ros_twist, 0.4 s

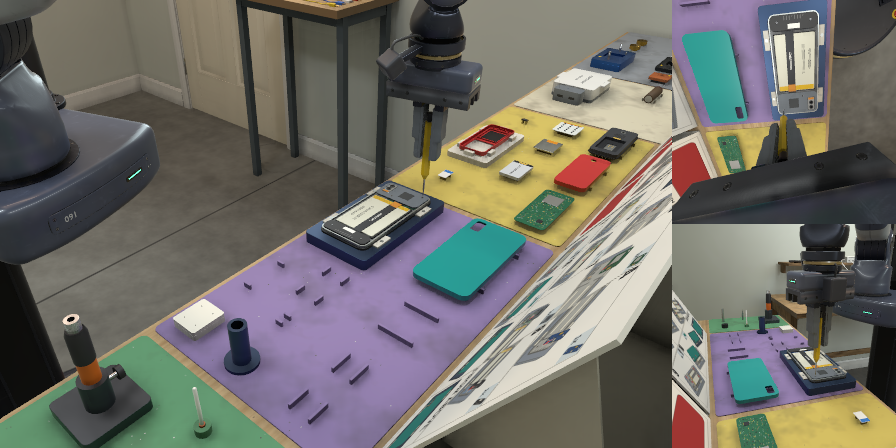R 552 247 101, 0 0 -100, -99 12 0, 11. Base. Camera 713 -456 449, -33 77 -55, 92 38 -1

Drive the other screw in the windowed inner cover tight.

twist: {linear: {x: -0.004, y: 0.000, z: -0.001}, angular: {x: 0.00, y: 0.01, z: 2.21}}
gripper: {position: 0.000}
cmd_vel: {linear: {x: 0.000, y: 0.000}, angular: {z: 0.000}}
